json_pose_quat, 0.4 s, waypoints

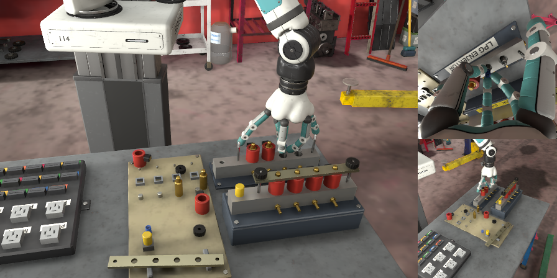R 318 505 937, 0 0 -100, 95 31 0, 14, tips 0 -15 147, 98 -32 141, 9 12 147, -8 12 147, -98 -32 140. Camera 1068 368 1477, -81 -5 -58, -6 100 1
{"arm": {"position": [0.318, 0.505, 0.937], "rotation": [0.000, 0.588, 0.809, 0.001], "gripper": 0.014, "thumb": [0.000, -0.015, 0.147], "index": [0.098, -0.032, 0.141], "middle": [0.009, 0.012, 0.147], "ring": [-0.008, 0.012, 0.147], "little": [-0.098, -0.032, 0.140]}}

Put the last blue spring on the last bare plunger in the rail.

{"arm": {"position": [0.319, 0.506, 0.939], "rotation": [0.001, 0.587, 0.810, 0.000], "gripper": 0.019, "thumb": [0.000, -0.017, 0.147], "index": [0.111, -0.036, 0.131], "middle": [0.010, 0.014, 0.147], "ring": [-0.010, 0.013, 0.147], "little": [-0.111, -0.036, 0.132]}}
